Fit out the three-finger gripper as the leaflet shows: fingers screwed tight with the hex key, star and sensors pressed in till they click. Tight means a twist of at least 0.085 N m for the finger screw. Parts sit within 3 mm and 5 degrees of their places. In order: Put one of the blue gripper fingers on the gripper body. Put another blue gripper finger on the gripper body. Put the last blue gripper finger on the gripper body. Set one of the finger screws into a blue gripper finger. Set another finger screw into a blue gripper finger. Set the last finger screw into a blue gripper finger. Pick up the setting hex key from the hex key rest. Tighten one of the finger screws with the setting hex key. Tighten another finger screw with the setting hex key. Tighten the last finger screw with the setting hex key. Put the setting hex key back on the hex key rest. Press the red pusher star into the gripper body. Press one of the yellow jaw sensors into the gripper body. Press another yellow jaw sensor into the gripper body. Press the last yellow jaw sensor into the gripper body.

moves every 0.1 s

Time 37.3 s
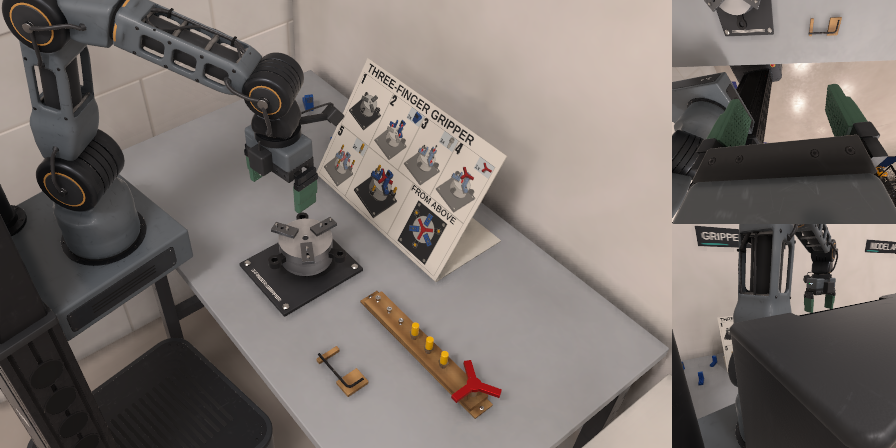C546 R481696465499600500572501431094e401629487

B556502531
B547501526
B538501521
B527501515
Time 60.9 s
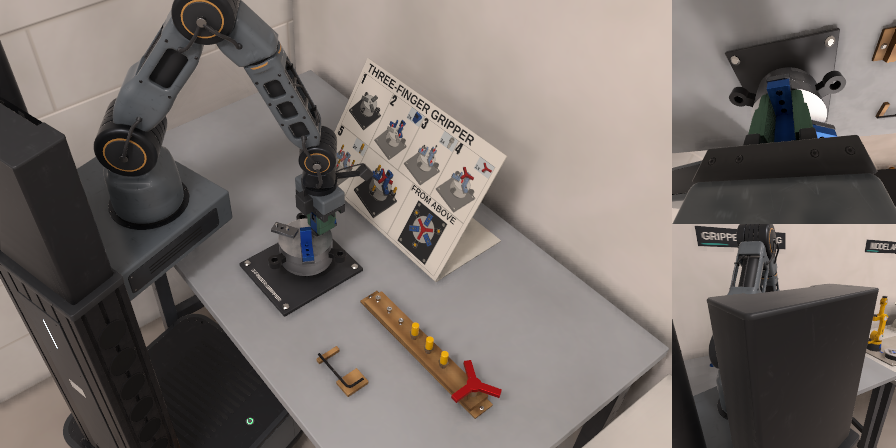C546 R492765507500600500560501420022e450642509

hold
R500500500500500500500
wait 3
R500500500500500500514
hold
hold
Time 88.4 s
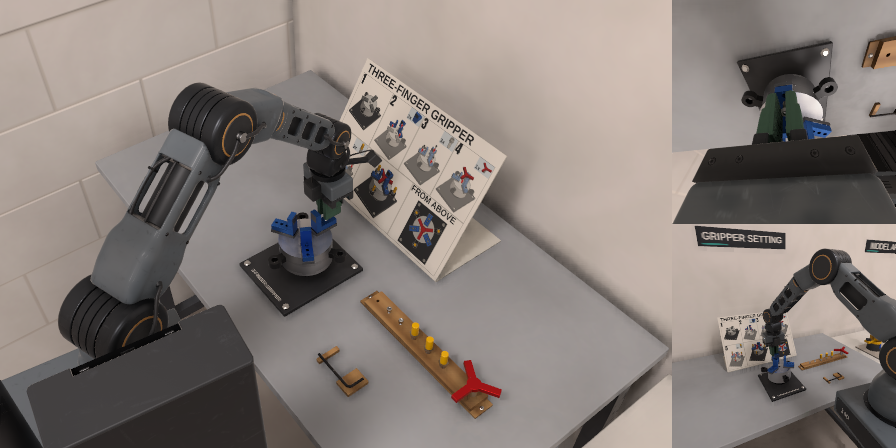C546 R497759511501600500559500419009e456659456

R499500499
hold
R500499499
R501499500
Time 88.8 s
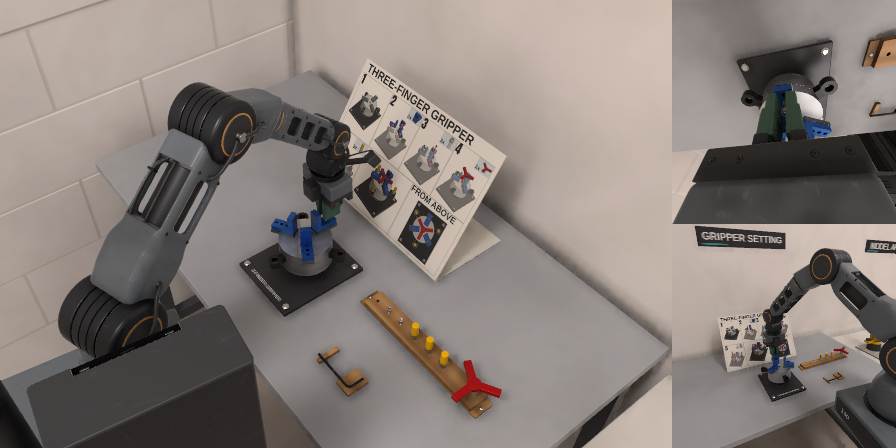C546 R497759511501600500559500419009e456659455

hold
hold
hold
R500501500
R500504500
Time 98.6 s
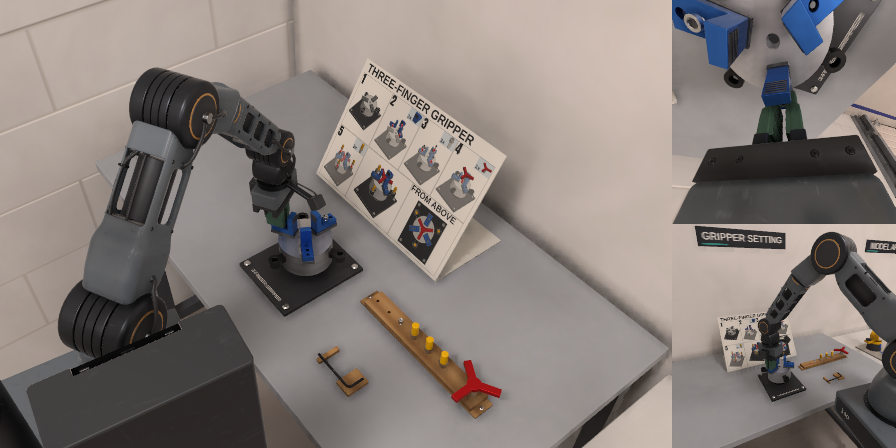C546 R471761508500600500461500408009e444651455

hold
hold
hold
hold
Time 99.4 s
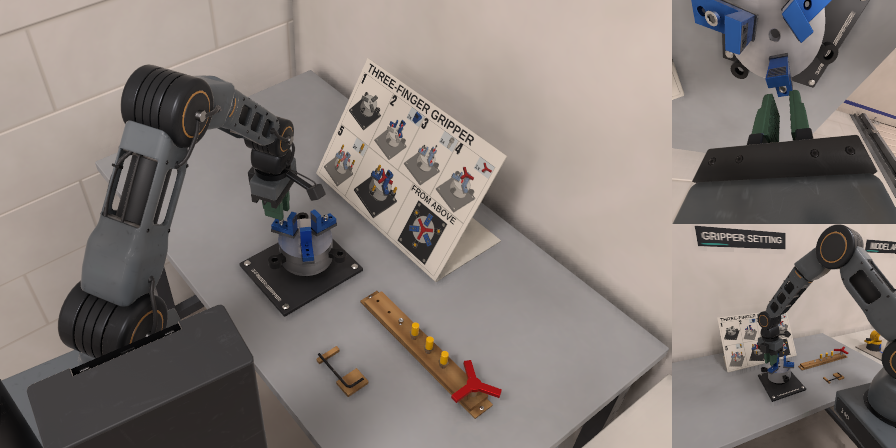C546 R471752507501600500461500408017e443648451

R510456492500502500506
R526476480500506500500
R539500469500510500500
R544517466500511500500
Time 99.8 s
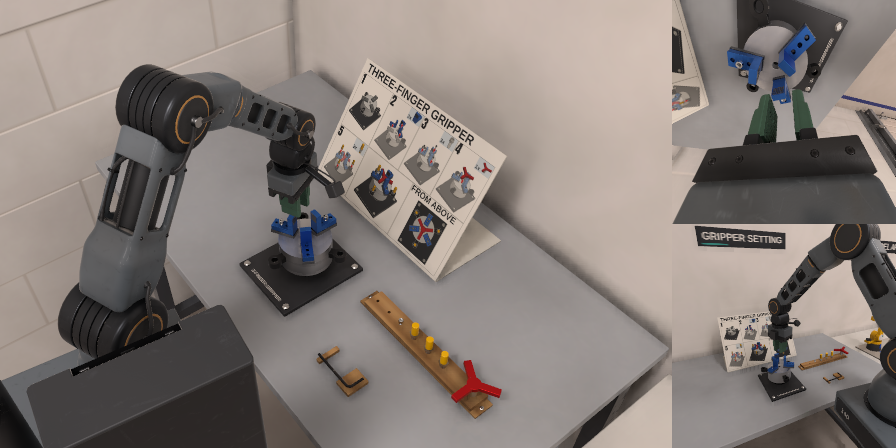C546 R483745498501600500451501413023e444642443

R544525465499511500500
R544528464499511500500
R544528465500511500500
R544528465500511500500
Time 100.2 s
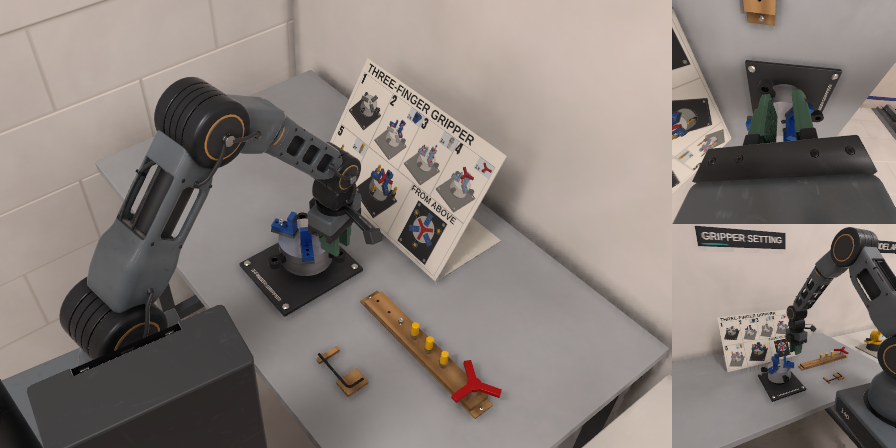C546 R502756482500600500438500422023e456647441

R544529465500511500500
R545529465500511500500
R544528465500510499500
R543527465500510499500
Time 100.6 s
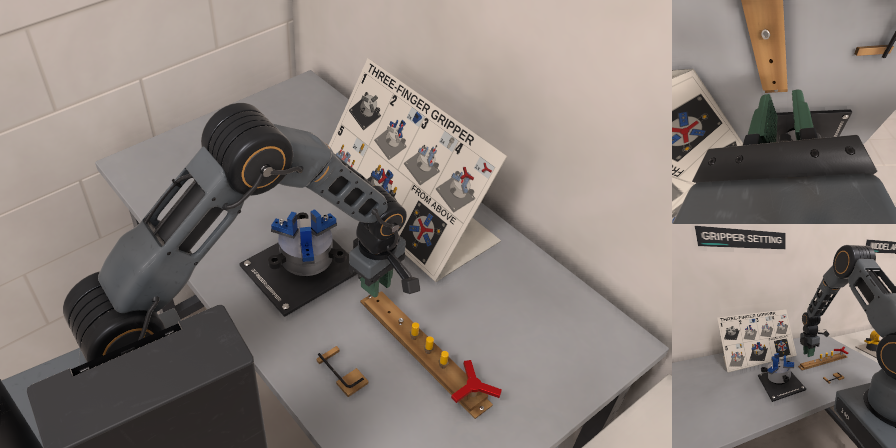C546 R519767469499600500427500431023e470655437

R539525469500509499500
R530520477500507500500
R518512486499505500500
R508506493
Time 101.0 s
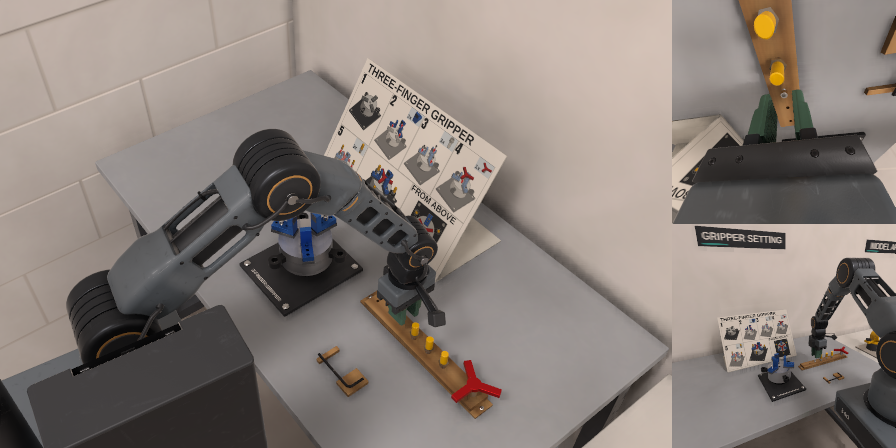C546 R532775458499600500420499440023e479664433

hold
hold
hold
R500507501
R501514501500500499500
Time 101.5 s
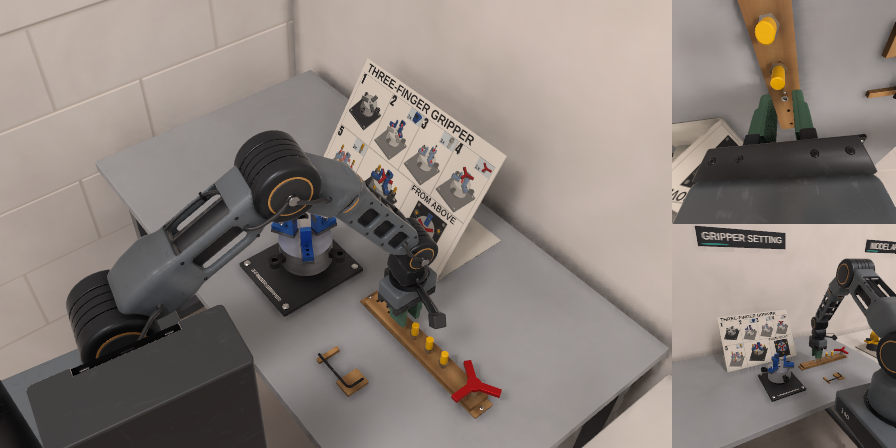C546 R532777458499600500420499440023e480665434

R501517500
R500515500
R500509500
hold
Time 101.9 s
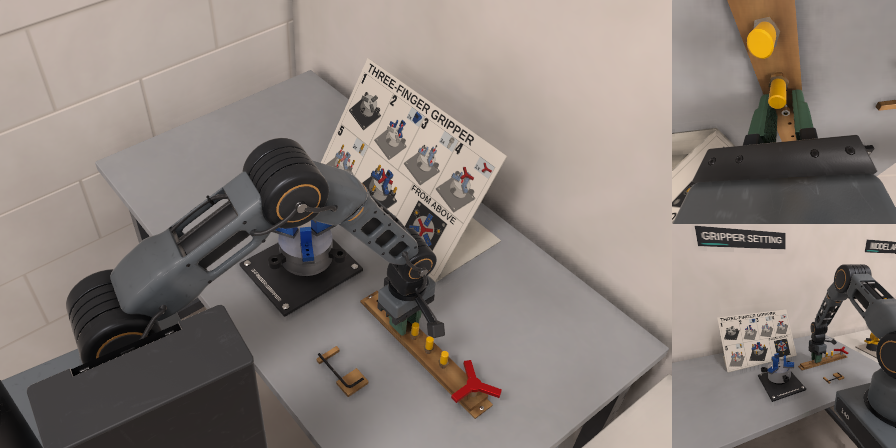C546 R532783458500600500420500440023e482669435

hold
R499500500500500500478
hold
hold
hold
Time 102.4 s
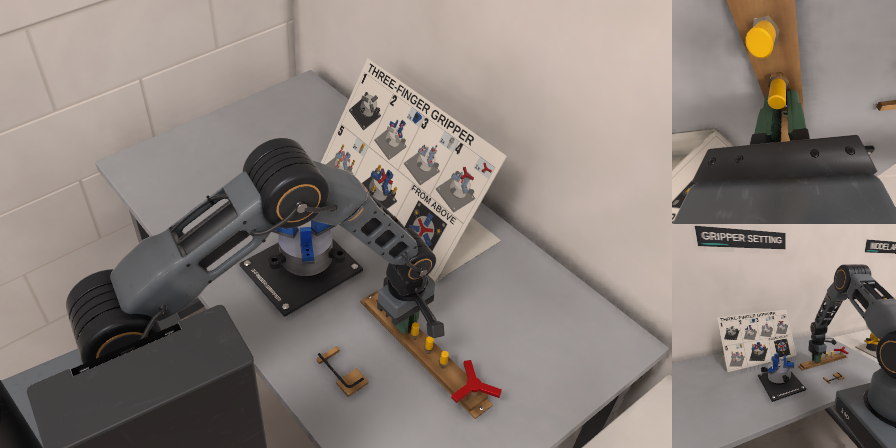C546 R532783458500600500420500440010e482669435

hold
hold
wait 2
R500487500
R498474501
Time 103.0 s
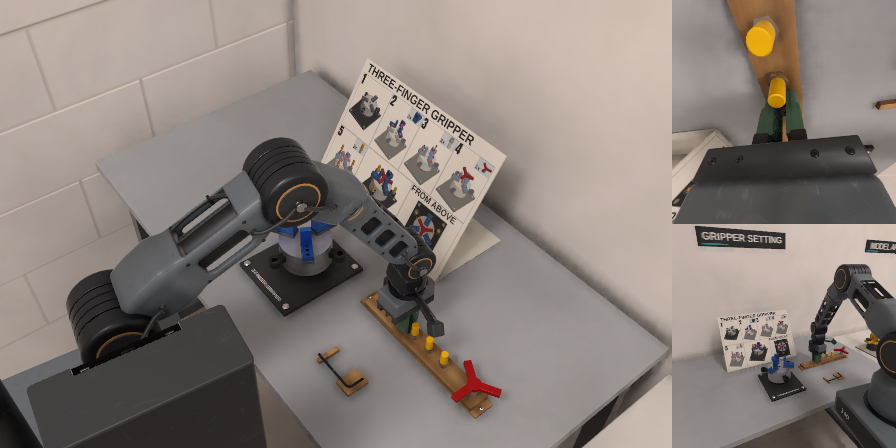C546 R532781458500600500420500440009e481667434

R487468508500504500500
R474469516500509500500
R463471524500512500500
R456473527500514500500
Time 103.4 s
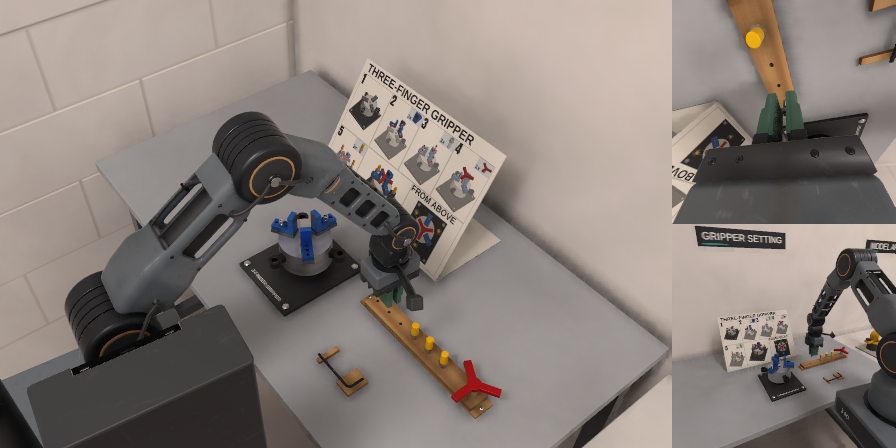C546 R522767464501600500414501450009e472656435

R453475529500516501500
R452475530500516501500
R452475530500515501500
R453476529500515501500
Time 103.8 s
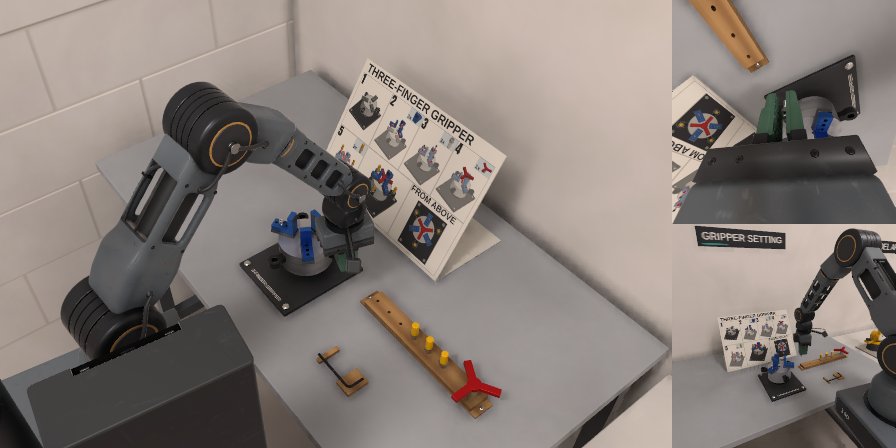C546 R504758476501600499405500468009e457646438

R457484526500514501500
R465495522500512500500
R479508514500508500500
R492517506
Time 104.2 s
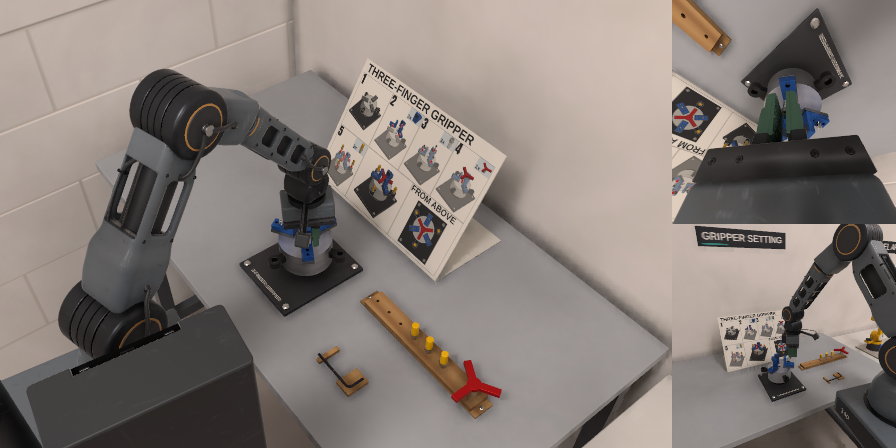C546 R487754487501600499401501488009e449644441

R498514501
hold
hold
hold
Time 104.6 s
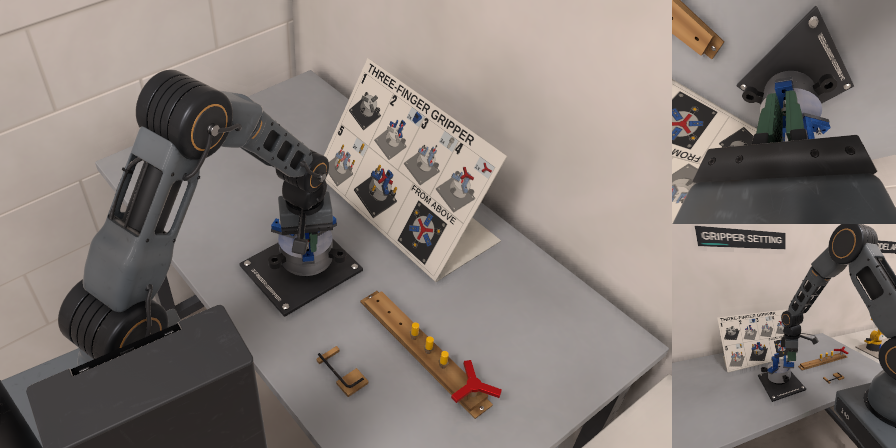C546 R486757487501600499401500488009e450645443

hold
R500501500
R500503500
R500505500
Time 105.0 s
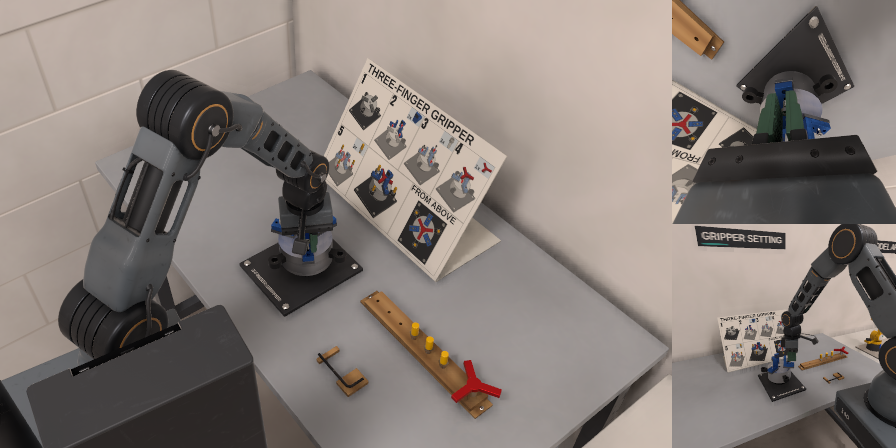C546 R486757487501600499401500488009e450645443

R500505500
R500505500
R500505500
R500505500
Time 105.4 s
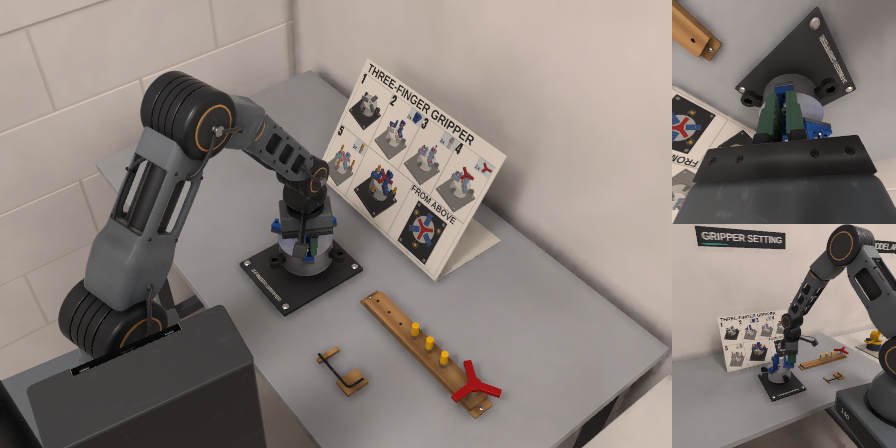C546 R486760487500600499401500488009e451646444

R500505500
R500504500
hold
hold
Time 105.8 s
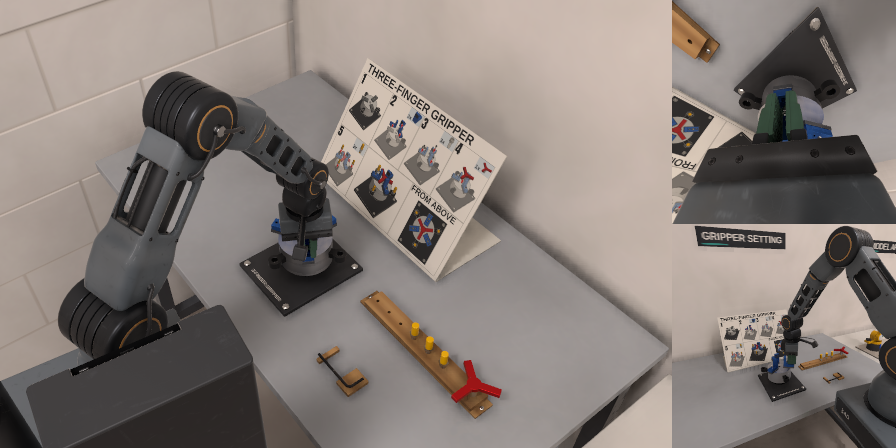C546 R486761487500600499401500488009e452647445

R500501500
R500501500500500500510
R500501500500500500507
hold
hold
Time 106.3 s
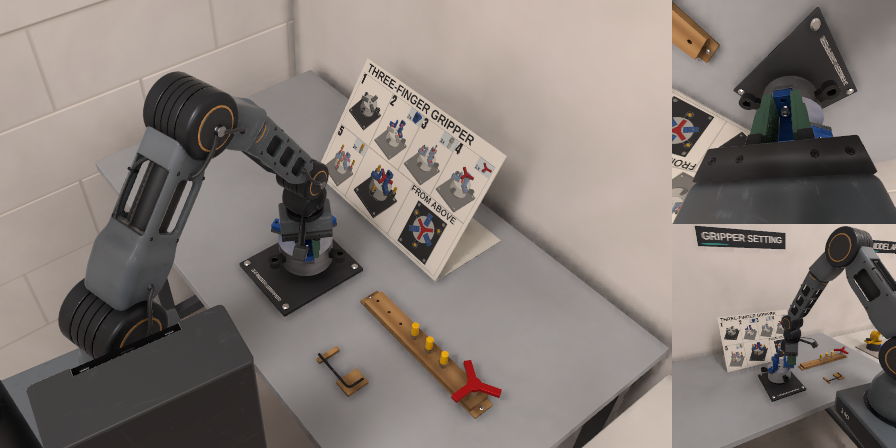C546 R486762487501600499401500488019e452647445

R500498500500500500540
R500487499500500500540
R501479495501499501540
R503488485507496502540
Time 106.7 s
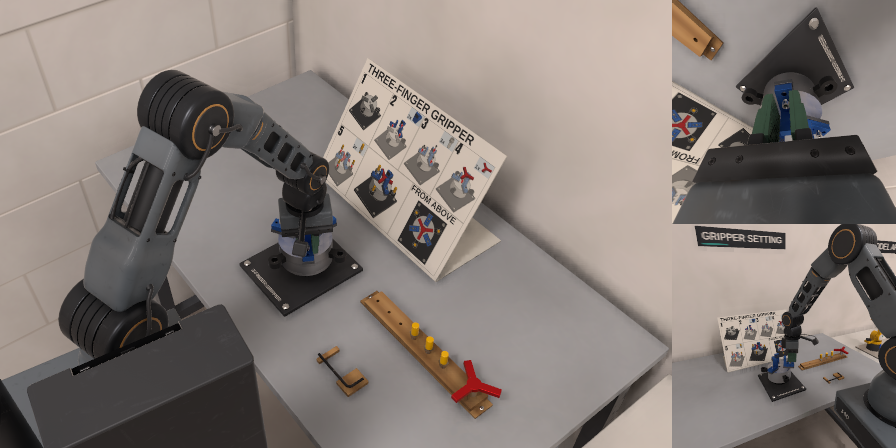C546 R486758487500600499401500488016e450644442

R506504476514492503540
R508511471516490503540
R508512470516491503534
R506513469515491504500
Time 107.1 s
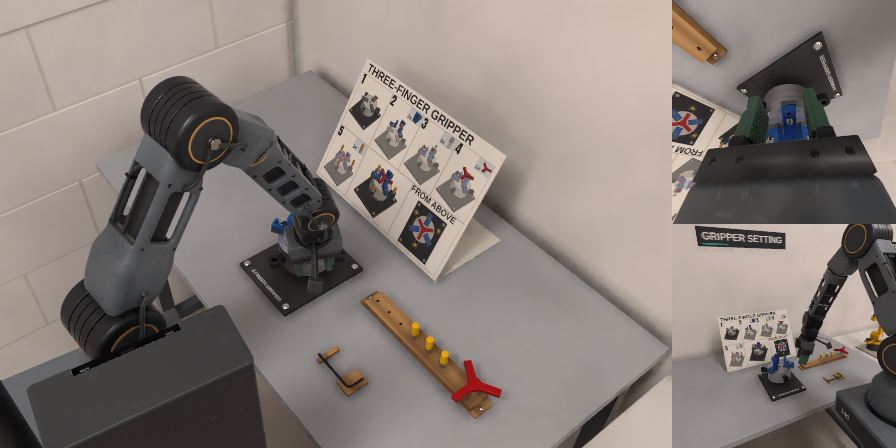C546 R489760475494597522403499475050e454642433

R506514469515490505500
R506515467516489507500
R508518460521486509500
R509520453525484512500
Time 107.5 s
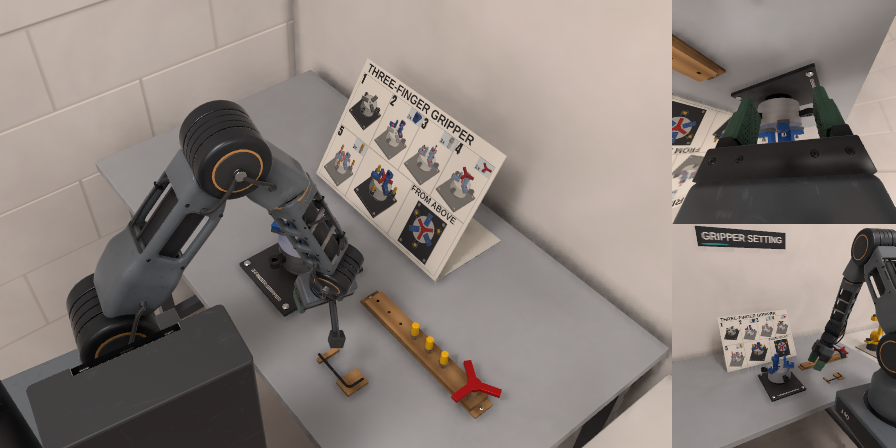C546 R491765462482589542408499462066e468647424

R510521450525484514500
R508519454523485513500
R506514464517488511500
R504509476510492508500
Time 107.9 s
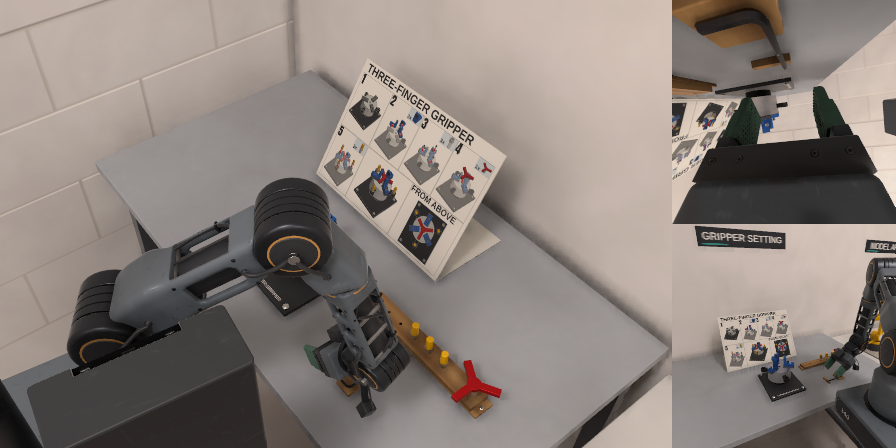C546 R495774441456564563418501442066e487665407

R501505489504496504500
R500502498501498501500
R500500501
hold
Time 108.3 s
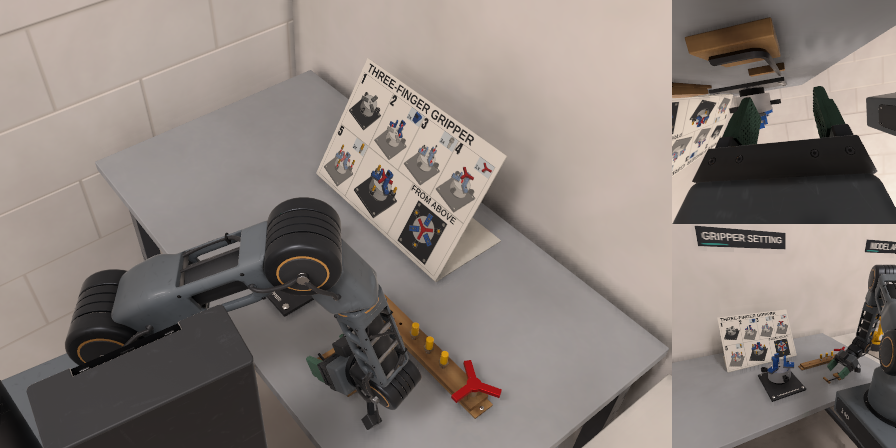C546 R496775437449557564422500437066e489669405

R500502500499500500460
R500507500499501500460
R501511501500501500460
R501513500500501500460
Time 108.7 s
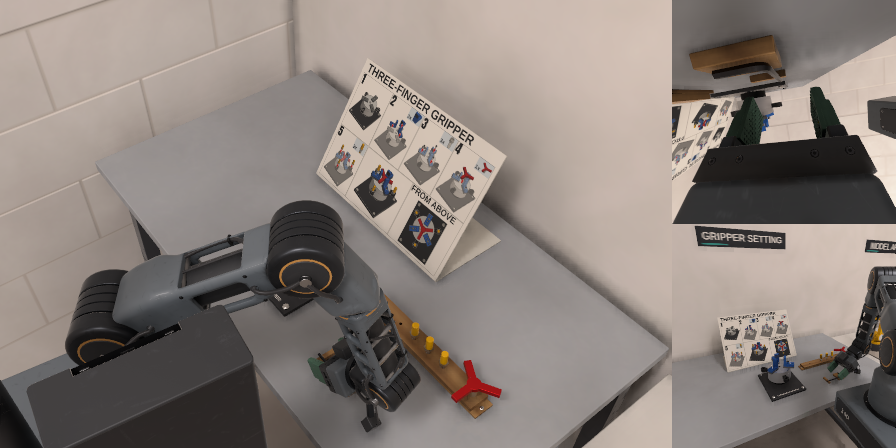C546 R496778437449557564422500438060e490671405

R501514500500502500465
R501513500
R501511500499501499500
hold
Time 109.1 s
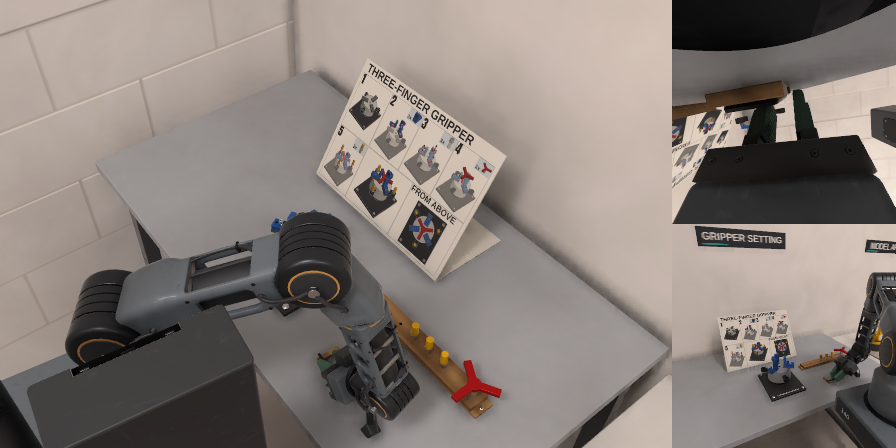C546 R497784437451558565420500440020e492676405

hold
R500500500500500500480
hold
hold
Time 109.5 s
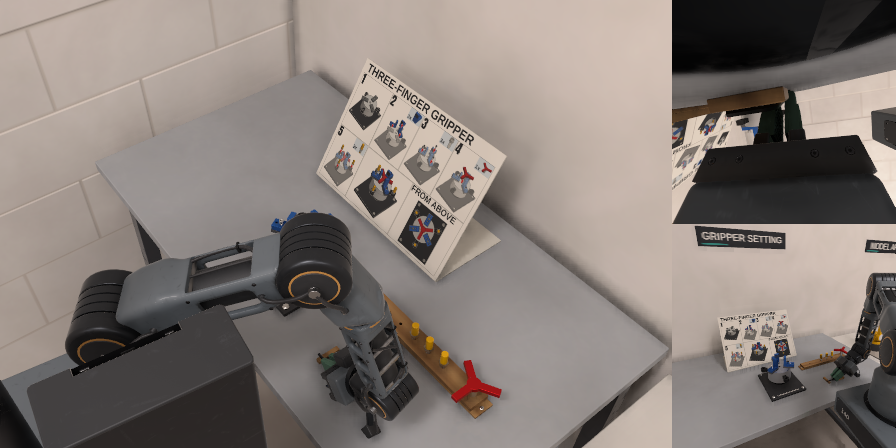C546 R497784437451558565420500440006e492676405

hold
hold
hold
R501487501
R502475503499498499500
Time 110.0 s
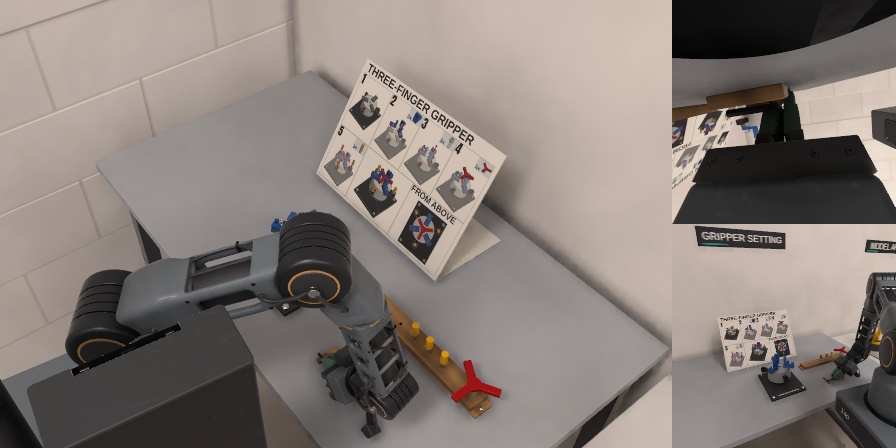C546 R497784437451558565420500440005e492674405

R503477505495486495500
R505487507490473490500
R509494510488464484500
R511497512489459480500
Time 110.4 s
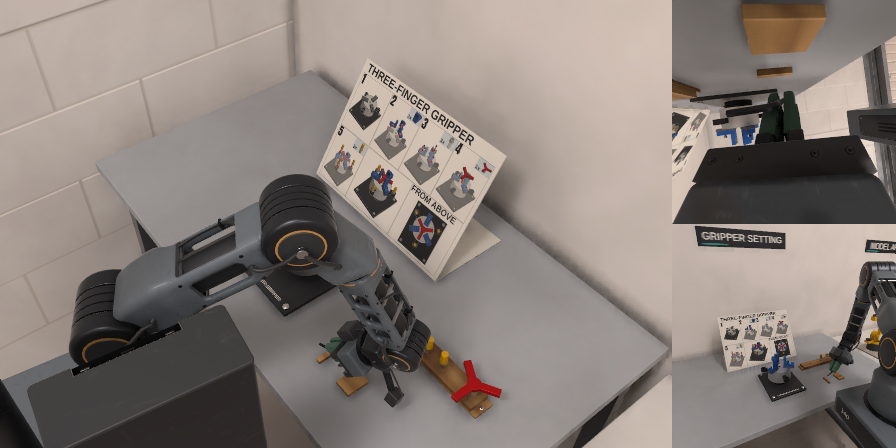C546 R499775440442572538446501416005e486666415

R513498513492457478500
R515498514495456477500
R516498515499457476500
R516497517503457476500
